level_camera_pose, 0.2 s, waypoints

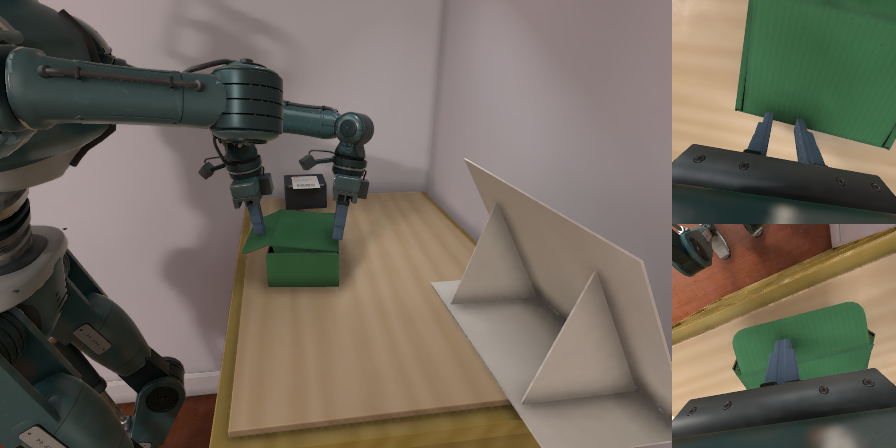R -160 354 821, 13 99 6, 0 -6 100, 0. L 4 356 810, -16 98 -14, -1 14 99, 30. Base. Camera 1237, 0 39 92, 100 0 0
R460589455513599506500494600000 L501589452484598486499514599030 B500500500

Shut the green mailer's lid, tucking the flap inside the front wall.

R466588455517598506500494600000
